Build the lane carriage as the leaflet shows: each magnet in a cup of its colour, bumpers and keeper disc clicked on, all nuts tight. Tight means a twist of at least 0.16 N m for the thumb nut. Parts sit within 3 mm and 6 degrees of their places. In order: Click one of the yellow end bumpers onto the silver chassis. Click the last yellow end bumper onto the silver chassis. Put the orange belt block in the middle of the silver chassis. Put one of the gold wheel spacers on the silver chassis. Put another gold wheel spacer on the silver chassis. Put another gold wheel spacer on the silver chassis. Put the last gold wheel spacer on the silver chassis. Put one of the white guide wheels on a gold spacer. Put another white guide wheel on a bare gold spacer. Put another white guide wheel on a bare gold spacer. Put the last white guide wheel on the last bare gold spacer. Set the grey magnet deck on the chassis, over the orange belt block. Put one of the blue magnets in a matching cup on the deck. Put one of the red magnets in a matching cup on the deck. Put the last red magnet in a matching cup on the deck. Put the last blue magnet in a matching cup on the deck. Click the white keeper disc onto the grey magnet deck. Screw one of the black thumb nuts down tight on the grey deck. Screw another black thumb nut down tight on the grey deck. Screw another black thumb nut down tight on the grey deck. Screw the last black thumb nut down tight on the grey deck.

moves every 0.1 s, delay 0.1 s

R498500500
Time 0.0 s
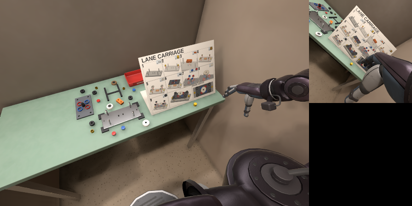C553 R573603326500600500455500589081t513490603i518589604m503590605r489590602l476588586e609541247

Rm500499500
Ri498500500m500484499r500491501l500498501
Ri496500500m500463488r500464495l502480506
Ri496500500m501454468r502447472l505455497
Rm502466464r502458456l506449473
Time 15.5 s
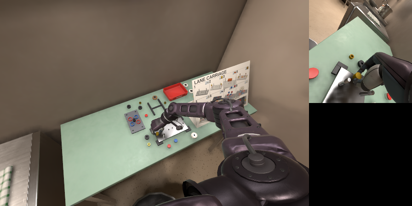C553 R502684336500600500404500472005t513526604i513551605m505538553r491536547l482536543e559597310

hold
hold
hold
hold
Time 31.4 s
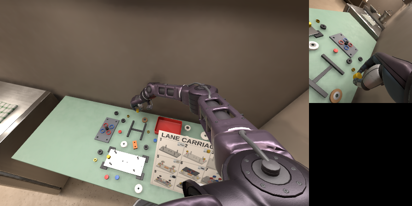C553 R474664362500600500402500518005t513528604i513551605m506538552r491536547l482535543e538589319

hold
R499500498
R500500497
R500500497
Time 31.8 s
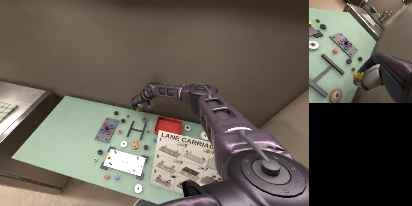C553 R474664362500600500402500518005t513528604i513551605m506538552r491536547l482535543e539589319

hold
hold
hold
B500502499
B501507495
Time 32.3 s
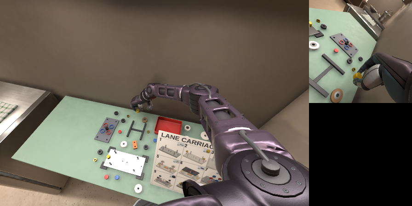C553 R474665362500600500402500518005t513528604i513551605m506538552r491536547l482535543e539589319

B501514489
B502522484
B503530479
R498499498 B504537474
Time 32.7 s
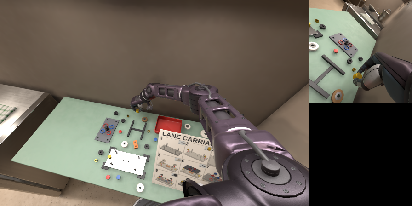C553 R473665362500600500402500518005t513528604i513551605m506538552r491536547l482535543e537589318

B504544469
B505549465
B506554461
B506559458
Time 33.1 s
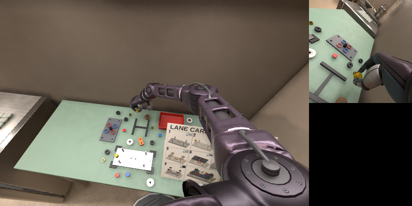C553 R473665362500600500402500518005t513528604i513551605m506538552r491536547l482535543e538589319

B507563455
B508566452
B508568450
B508570450
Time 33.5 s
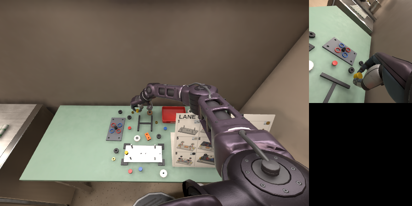C553 R474664362500600500402500518005t513528604i513551605m506538552r491536547l482535543e538590319

B508570450
B508570449
B509569450
B508567452
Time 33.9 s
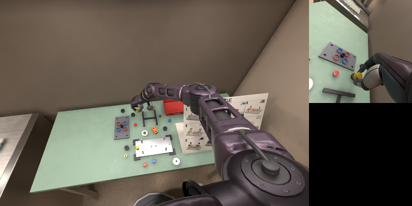C553 R474665362500600500402500518005t513528604i513551605m506538552r491536547l482535543e537590317

B507565454
B507562455
B507557459
B506552463
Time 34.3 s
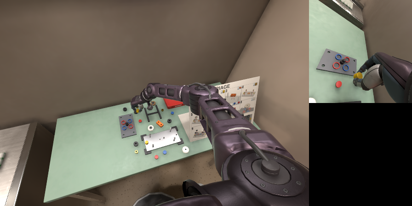C553 R474665362500600500402500518005t513528604i513551605m506538552r491536547l482535543e539590319

R500500500 B505546467
B504540470
B503533476
B502526481
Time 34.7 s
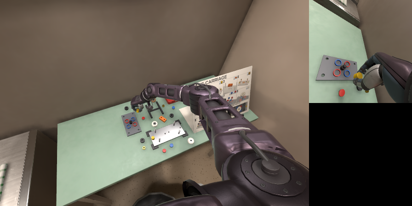C553 R474665362500600500402500518005t513528604i513551605m506538552r491536547l482535543e539590319

B501520486
B501512491
hold
hold
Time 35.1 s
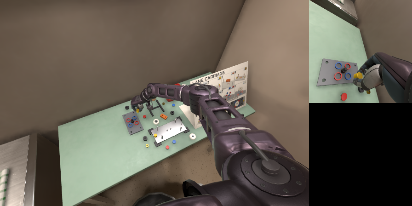C553 R475665362501600500402500518005t513528604i513551605m506538552r491536547l482535543e540590320

hold
hold
hold
R501499498500501500500
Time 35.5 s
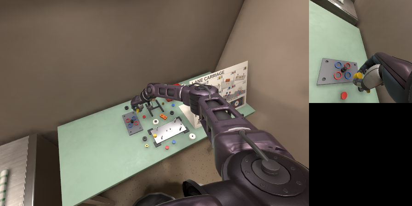C553 R474665362500600500402500518005t513528604i513551605m506538552r491536547l482535543e538590319

R513499497500506500500
R528500496501513500500
R538499494501517500500
R541499493500518500500
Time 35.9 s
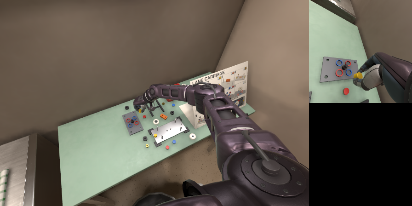C553 R481665361501600501404500529005t513528604i513551605m506538552r491536547l482535543e549586319

R541499492499519500500
R540500492499519500500
R540500492500520501500
R540500492500520501500
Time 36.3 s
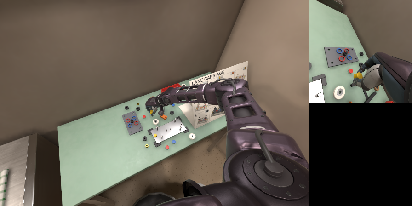C553 R496665360501600500413501550005t513528604i513551605m506538552r491536547l482535543e560582317

R541499492500519500500
R542499493500519499500
R542500494500519500500
R541500494500520500500
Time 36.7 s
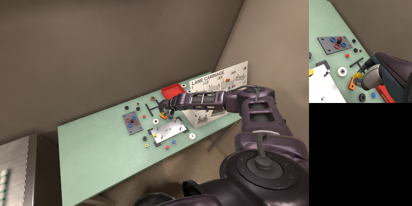C553 R515665357500600500432500574005t513528604i513551605m506538552r491536547l482535543e577583307

R541502494500520500500
R540504494500519500500
R538511494500519500500
R533519494500518500500
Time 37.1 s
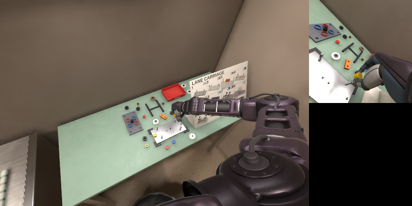C553 R531666355500600500454500589005t513528604i513551605m506538552r491536547l482535543e585583300

R520527496500514499500
R508531498500509499500
R501528499e489518499
R499521499e490513501
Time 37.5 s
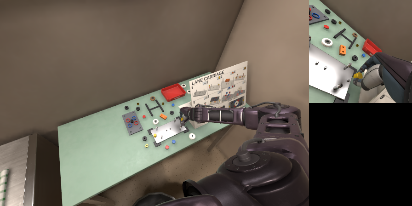C553 R539677354500600499471501596005t513528604i513551605m506538552r491536547l482535543e583590297

R499511500t502512496i502490497
R499504499
hold
hold
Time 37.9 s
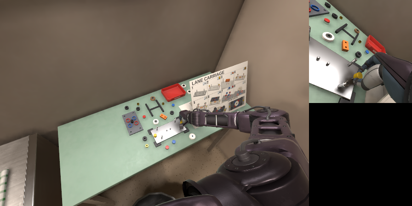C553 R539681354500600500471500596005t513528604i513552605m506538552r491536547l482535543e582592298

hold
hold
hold
R500499501
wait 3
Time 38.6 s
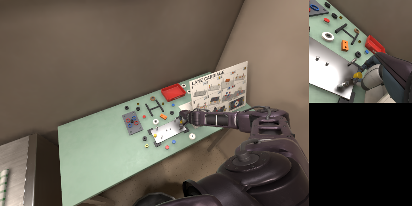C553 R539681354500600500471500596005t513528604i514552605m506538552r491536547l482535543e582592298

R499501499
R499503499
R498505498
R498505498
R499505499
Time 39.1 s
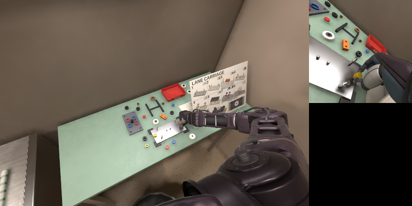C553 R539683354500600500471500596005t513528604i514552605m506538552r491536547l482535543e581593297

R500505499
R500505499
R499505499
R499505499
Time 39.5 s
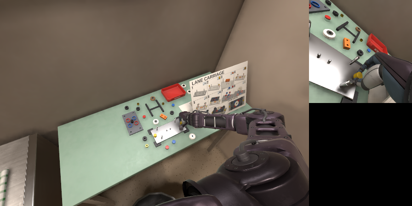C553 R539685354500600500471500596005t513528604i514552605m506538552r491536547l482535543e580594297

hold
R499501499
hold
hold
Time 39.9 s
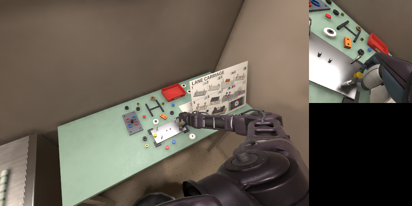C553 R539686354500600500471500596005t513528604i514552605m506538552r491536547l482535543e579595297

Rt501506498i501493498
R499500500500499500500t500501500i500499500
Rt500498500i500502500
R499499499t500496500i500504500
R499497499t500493500i500507500m500499502r500500501l500500501
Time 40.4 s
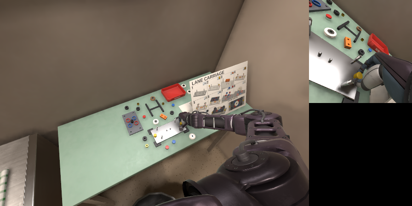C553 R539686354500600500470500595008t513526604i513554605m506538552r491536547l482535543e579595297

R500494499t500493500m500499505l500498502
R499489500i499504500r500499505l501498505
R500486499m500500505r500499503l500499503
R501488495m500500505
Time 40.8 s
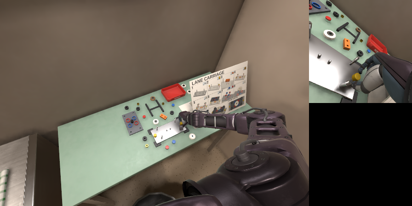C553 R539682354500600500470500595017t513519604i513561605m506537558r491535551l482533547e581593297

R502493490r500499503l500500501
R503497488500501500500m500500503
R502499489l501500501
R501503492r500500502l501500501
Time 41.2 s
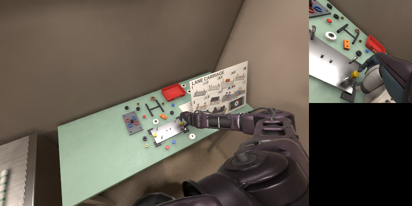C553 R540681350500600500471500596018t513519604i513561605m506537562r491534554l482533548e584591295

R500505496l500500501
R499507499l500500501
R499507500l500500501
R500508499
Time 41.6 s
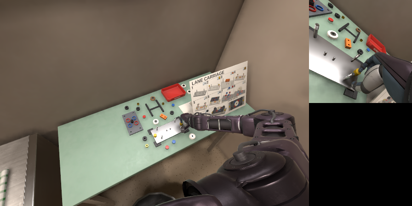C553 R540682350500600500471500596017t513519604i513560605m506537562r491534555l482533549e584592295

R500510499
R500510498
hold
Ri500503501
